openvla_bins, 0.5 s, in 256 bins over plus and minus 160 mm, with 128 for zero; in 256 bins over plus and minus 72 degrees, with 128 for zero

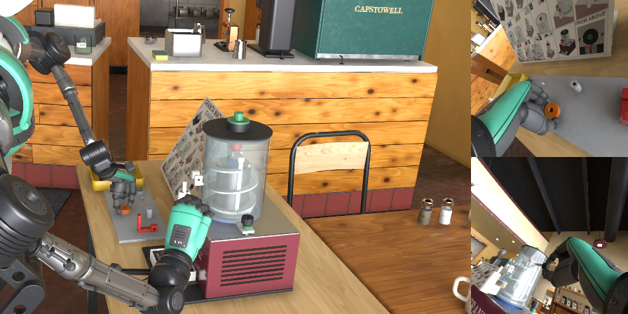R -81 103 1163, 25 -19 95, 12 -97 -23, 2, tips 15 36 124, 16 60 125, 7 45 62, -10 43 56, -22 42 51. L -323 145 1699, -6 94 34, -45 28 -85, 20, tips 15 -23 124, 15 -72 126, 7 -44 74, -10 -40 66, -22 -39 59. Base. Camera 790, 8 -93 -36

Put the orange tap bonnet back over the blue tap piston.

128 128 128 128 128 128 0 128 128 128 128 128 128 128 128 128 128 128 128 128 128 128 128 128 128 128 128 128 8 129 119 125 129 137 125 128 128 126 128 128 126 129 128 126 128 128 128
